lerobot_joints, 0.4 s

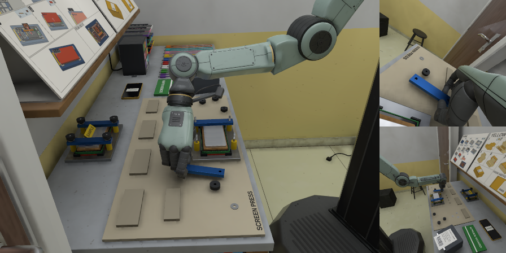R joints 11 27 61 37 -76 -76, 673 16 19, 1 1 -100, 50 86 2, 8, tips 23 36 128, 24 74 131, 8 53 76, -13 50 69. Torso joints 731. Base. Camera 853 602 504, -28 -82 -50, -94 34 -3
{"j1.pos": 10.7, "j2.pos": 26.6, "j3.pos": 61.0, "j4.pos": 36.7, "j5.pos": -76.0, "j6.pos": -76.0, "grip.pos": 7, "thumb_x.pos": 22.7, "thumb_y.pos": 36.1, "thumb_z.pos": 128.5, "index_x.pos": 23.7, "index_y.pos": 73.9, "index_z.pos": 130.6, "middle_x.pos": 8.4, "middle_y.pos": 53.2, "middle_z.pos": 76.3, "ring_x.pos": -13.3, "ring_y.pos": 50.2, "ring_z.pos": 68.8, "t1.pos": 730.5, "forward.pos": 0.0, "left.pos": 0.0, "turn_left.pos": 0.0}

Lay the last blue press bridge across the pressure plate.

{"j1.pos": 10.7, "j2.pos": 26.3, "j3.pos": 64.2, "j4.pos": 36.3, "j5.pos": -78.5, "j6.pos": -74.1, "grip.pos": 0, "thumb_x.pos": 23.6, "thumb_y.pos": 47.7, "thumb_z.pos": 123.7, "index_x.pos": 25.9, "index_y.pos": 62.1, "index_z.pos": 124.8, "middle_x.pos": 8.4, "middle_y.pos": 53.6, "middle_z.pos": 75.8, "ring_x.pos": -13.8, "ring_y.pos": 51.0, "ring_z.pos": 67.6, "t1.pos": 730.6, "forward.pos": 0.0, "left.pos": 0.0, "turn_left.pos": 0.0}
